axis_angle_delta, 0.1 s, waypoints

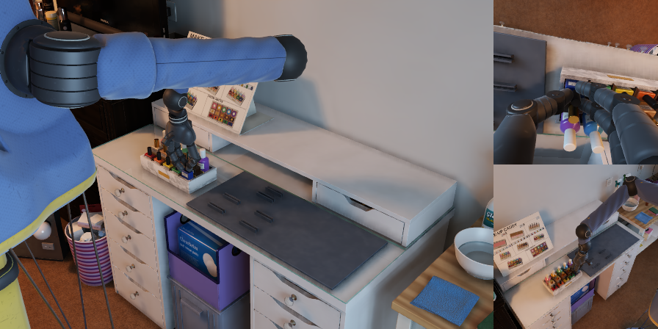R 681 -1 107, 14 4 -99, 7 100 5, 4, tips 0 -15 177, 15 8 177, -15 14 179. Base. Camera -639 -1132 1136, 71 48 -51, 55 -83 -1

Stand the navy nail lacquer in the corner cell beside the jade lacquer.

position: 0.0 0.1 -1.9; rotation: 0.91 -0.28 0.32 0.7; gripper: 0.0; thumb: 0.0 0.5 -0.2; index: 0.0 0.0 0.0; middle: 0.0 -0.8 -0.3
base: 0.0 0.0 0.0
